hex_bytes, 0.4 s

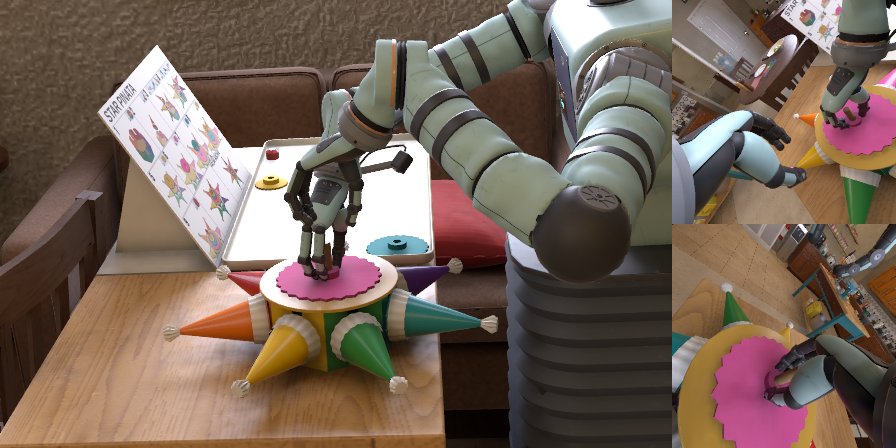R -51 610 1339, 0 100 0, -55 0 -84, 23, tips 13 20 105, 18 56 105, 3 56 106. L -40 493 1228, 0 100 0, 95 0 -31, 36, tips 13 -15 105, 18 -64 105, 3 -64 105. Base. Camera 716, -3 38 92, 100 7 0

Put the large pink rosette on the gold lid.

7FD7F07708008008009C77F472882480A8938197FC8838198008008008008008008C3800800800800800800800800800800800800
